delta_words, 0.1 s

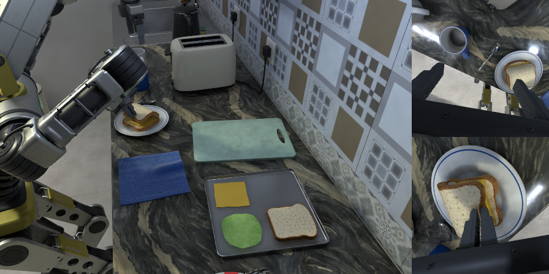R -270 652 986, 24 92 31, -56 39 -73, 4. L -264 456 1211, 0 100 0, 48 0 -88, 110. Base. Camera 718, -1 61 79, 100 1 0

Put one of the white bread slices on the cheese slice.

R left 7 down 18 near 8 tipaway 0 open 2 L right 0 B500500500
